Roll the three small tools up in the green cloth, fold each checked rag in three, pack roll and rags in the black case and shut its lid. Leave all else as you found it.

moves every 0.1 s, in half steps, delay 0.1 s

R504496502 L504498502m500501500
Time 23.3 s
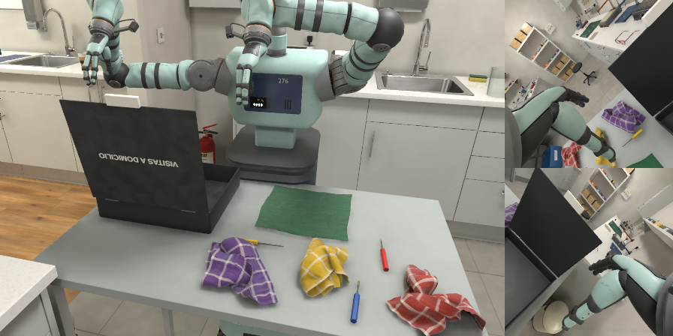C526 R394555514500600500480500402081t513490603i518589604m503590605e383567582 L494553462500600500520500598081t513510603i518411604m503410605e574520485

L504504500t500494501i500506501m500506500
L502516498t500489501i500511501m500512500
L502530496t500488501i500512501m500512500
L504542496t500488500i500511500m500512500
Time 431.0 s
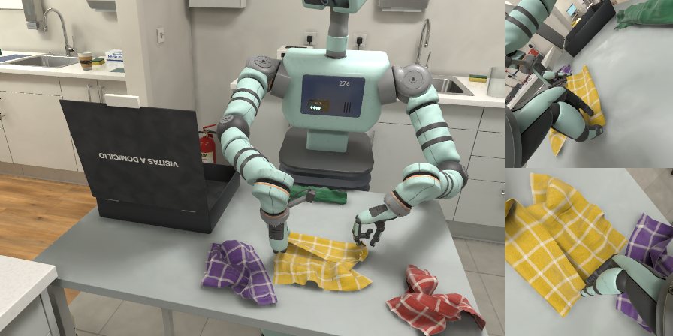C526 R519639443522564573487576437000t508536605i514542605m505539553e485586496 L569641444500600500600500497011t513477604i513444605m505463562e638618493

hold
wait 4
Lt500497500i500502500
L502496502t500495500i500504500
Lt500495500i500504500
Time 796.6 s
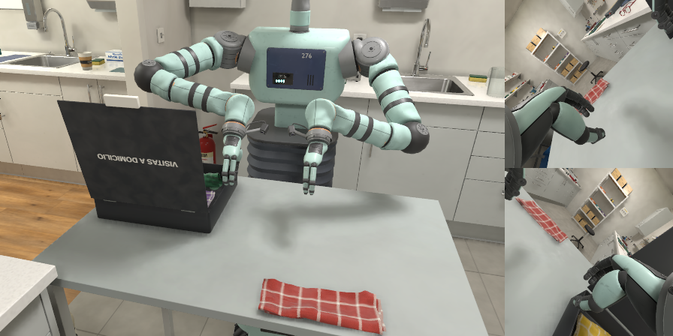C526 R492612471496599483480483404033t513517605i518562605m504563605e430557529 L541612461496598483520518596033t513483605i518438605m504438606e618594503

B513555502
B512550502
B510543501
L496496504 B508536500
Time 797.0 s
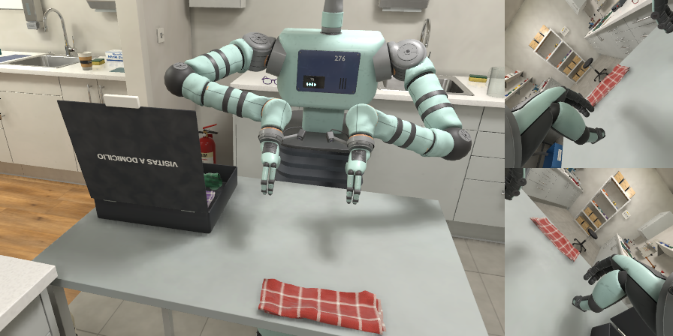C526 R514612461496599483480483403033t513517605i518562605m504563605e451557519 L563613451496598483519518596033t513483605i518438605m504438606e639594493

B506527500
B505519501
B503510501
hold
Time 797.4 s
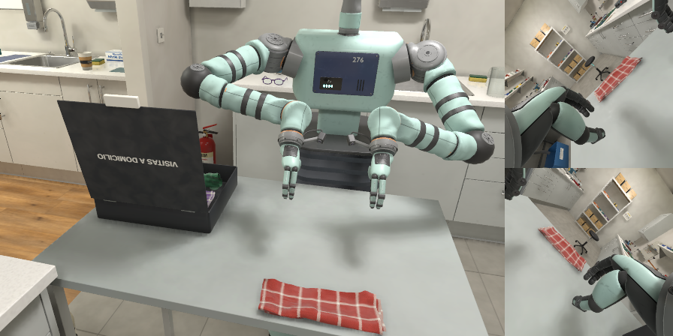C526 R522612457496599483481483403033t513517605i518562605m504563605e459557515 L571612447496598483519518597033t513483605i518438605m504438606e648594490

hold
hold
hold
hold
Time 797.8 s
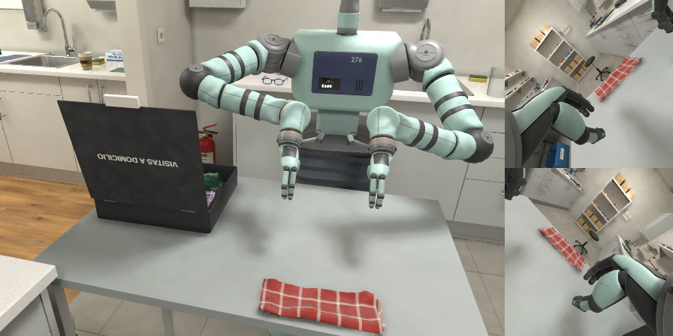C526 R521612457496598483480483403033t513517605i518562605m504563605e459557515 L570612448496598483519518596033t513483605i518438605m504438606e648594490

R503500490 L503500490
R497502478 L497502478
R492504467 L492504465
R491508457 L491508455
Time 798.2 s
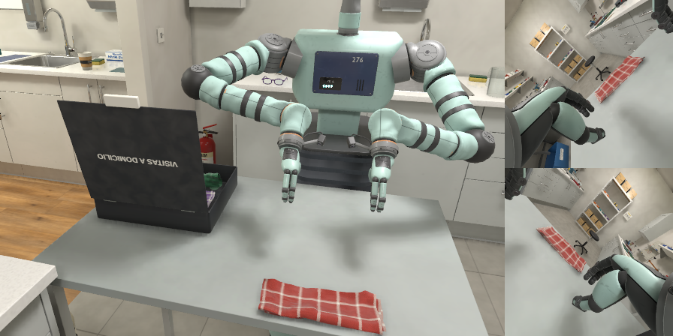C526 R521613452496599483480483403033t513517605i518562605m504563605e460558514 L570613443496598483519517597033t513484605i518438605m504438606e647592488

R489510443 L489510443
R488512433 L486512433500502500500
R486512429498502500500e525504479 L486514427
R486512431e527502478 L488514429
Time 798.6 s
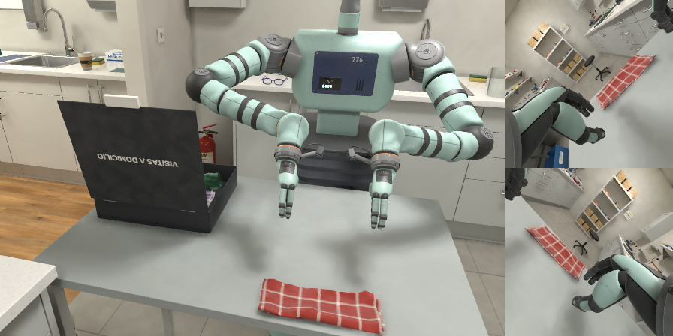C526 R518617438496599483480483404033t513517605i518562605m504563605e465559510 L567617428497599484520517597033t513484605i518438605m504438606e642588484

R489512441 L490510439
R491508451 L491506451
R494504466 L492504463e483482487
R495502478 L495502476e486486491
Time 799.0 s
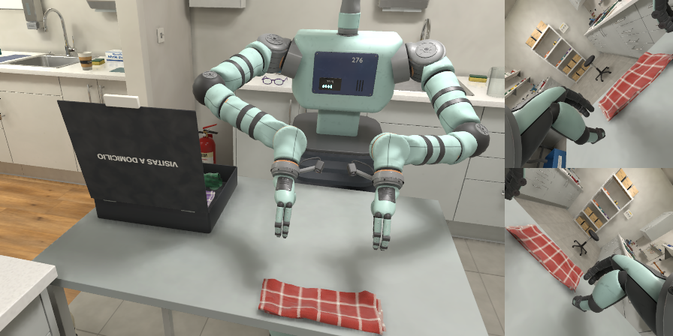C526 R516620426496599483479483404033t513517605i518562605m504563605e470560507 L564620416497599483520517597033t513484605i518438605m504438606e637584481

R497498490 L499498490
R500496498
hold
L502498502
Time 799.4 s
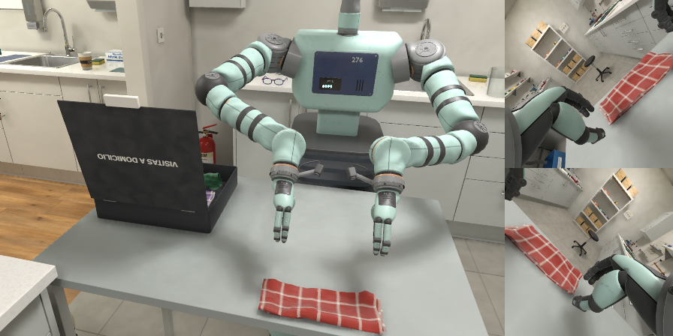C526 R515620424496598483480483404033t513517605i518562605m504563605e471560506 L564620414497599483520517596033t513484605i518438605m504438606e636584480

R502498502
R500502498502500500500 L498502498
R498508492 L496508492502502500500
R497514486502500500500 L497512486
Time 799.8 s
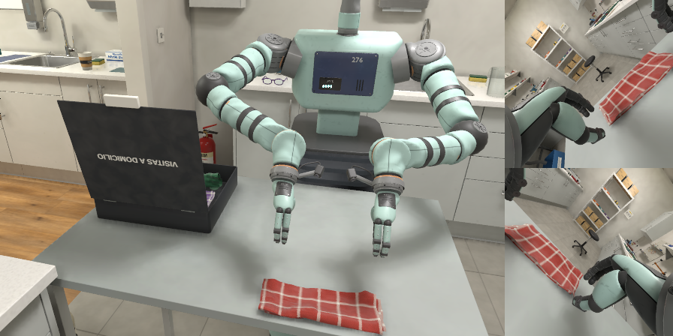C526 R515621423496599484480483404033t513517605i518562605m504563605e472561506 L564621413496599484521516596033t513484605i518438605m504438606e635584480

R497518482504500498500 L495516482504500500500
R495522476504500498500 L493524478504500498500
R494528472504500498500 L491528475504500498500
R494530470506500498500 L492528473506500498500
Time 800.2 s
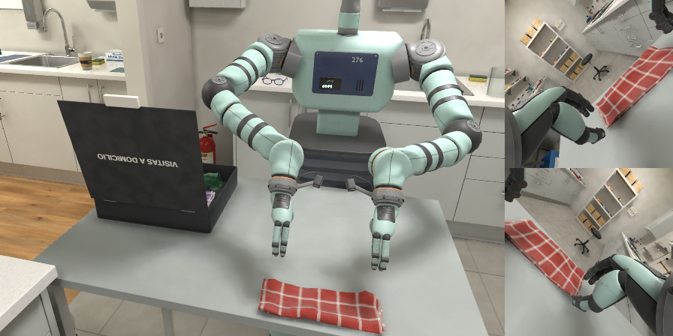C526 R514627417497599488479487403033t513517605i518562605m504563605e477564503 L562627408497599487521513597033t513484605i518438605m504438606e629583479

R494530470 L492530471506500498500
R496530474504500500500 L491532475504500500500
R495532480504500500500 L493532480504500500500
R499530486502500498500 L497530488
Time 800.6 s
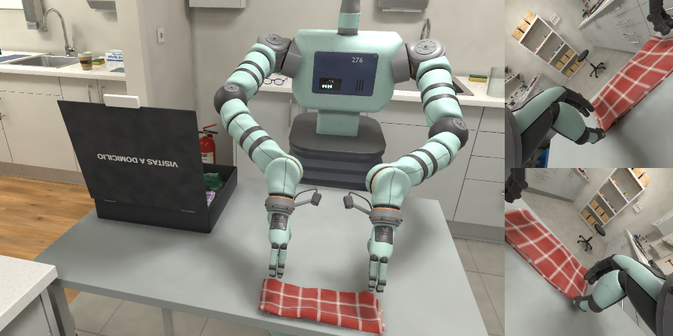C526 R512635411498600492479492403033t513517605i518562605m504563605e486568501 L560635401498600492521508597033t513484605i518438605m504438606e619581479

R498526492502500500500 L498526494502500500500
R500520498 L500518498
R500512500500500500500 L500512500
R500504502
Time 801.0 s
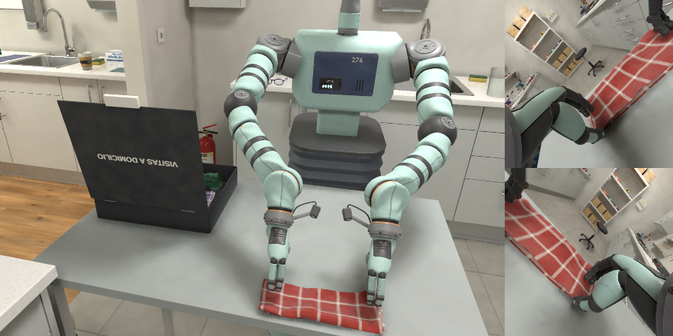C526 R512640409498600493479493402033t513517605i518562605m504563605e491571500 L560641400498600493521507597033t513484605i518438605m504438606e614581480

hold
hold
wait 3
R502494504 L502494502
Re492502494 Le506508492
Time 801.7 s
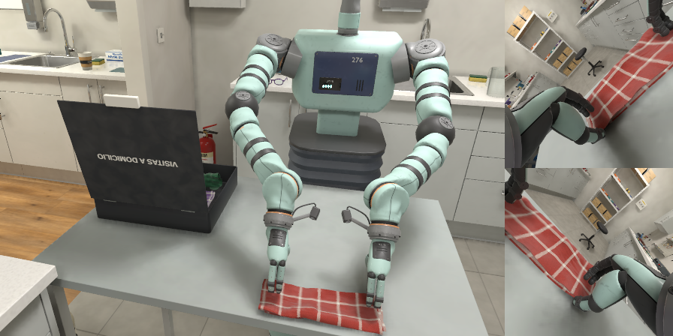C526 R512641409498600493479493402033t513517605i518562605m504563605e491571500 L560641400498600493521507597033t513484605i518438605m504438606e614581480

Re483508491 Le517522487
R500496502e477516491 Le519530485
Re478514493 Le517528485
R500496502e482516493 Le513526487
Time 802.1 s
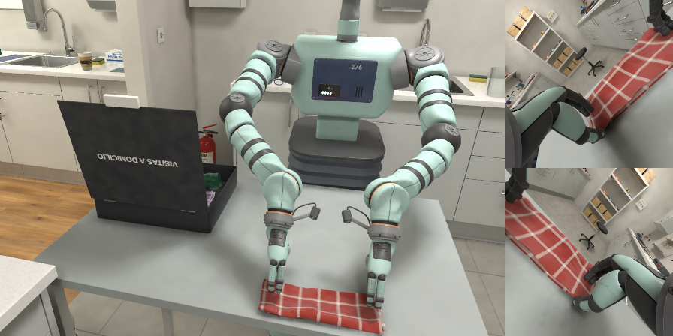C526 R512641409498600493479493402033t513517605i518562605m504563605e486574498 L560641400498600493521507597033t513484605i518438605m504438606e619587477

Re486512493 L502496504e509522488
R500496504 L502498504e502512492
R502496504 L500496504e494502498
Le492498500
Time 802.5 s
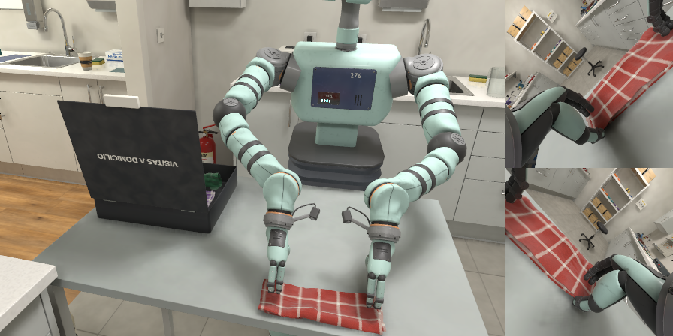C526 R512641409498600493479493402033t513517605i518562605m504563605e483575498 L560641400498600493521507597033t513484605i518438605m504438606e621590475

hold
hold
hold
R500502502 L502500504
R498504504 L500504504500500498500
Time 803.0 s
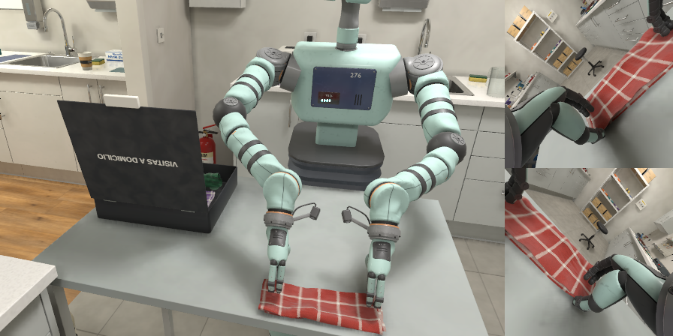C526 R512641409498600493479493402033t513517605i518562605m504563605e483575498 L560641400498600493521507597033t513484605i518438605m504438606e621590475

R500506506 L500506504
R500506504 L500506504
R498506504 L500506504
R498506504 L500504504500498500500
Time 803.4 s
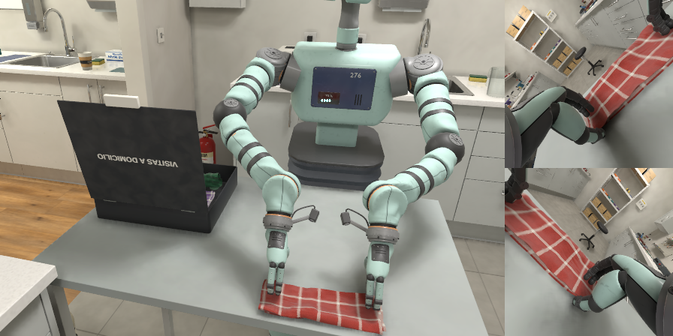C526 R512643409498600493479493402033t513517605i518562605m504563605e483576498 L559643400499600493521507597033t513484605i518438605m504438606e620591476

R500502504
Rt499500500
hold
hold
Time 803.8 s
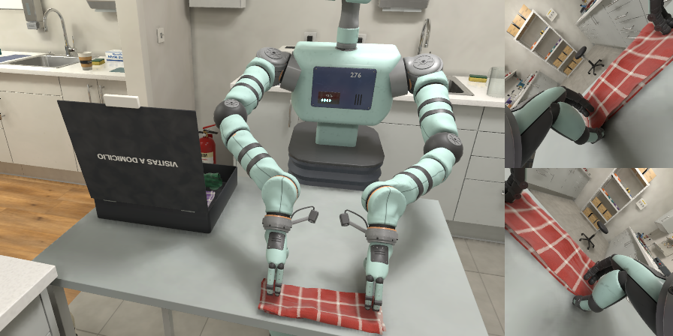C526 R512643410498600493479493402033t513517604i518562605m504563605e483577498 L559643400499600493520507598033t513483605i518438605m504438606e620591476

R500502500t499504500i500495500m500496500 L500500500t500495500i500505500m500506500
R498500498 L500500498
R498502496i500495500m500496500 L500500496t500494500i500505500m500506500
R498502496t500505500i500495500m500496500 L498500496t500495500i500505500m500506500
R498500496i500495500m500496500 L498500496t500495500i500505500m500505500
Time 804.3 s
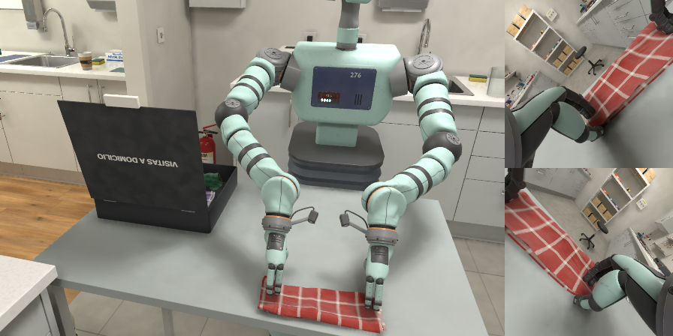C526 R511643409498600493479493402026t512519605i518557605m504558605e484577498 L559643399499600493520507598023t513479605i518443605m504444605e618590476

R498502496t500506500i500495500m500496500 L498500496t500495500i500505500m500506500
R498502496t500505500i500495500m500496500 L500500496t500495500i500505500m500505500
R498502496t500506500i500495500m500496501 L500500498t500495500i500505500m500505500
R498502496t500507499i500495500m500496500 L500500496t500494500i500505500m500505500
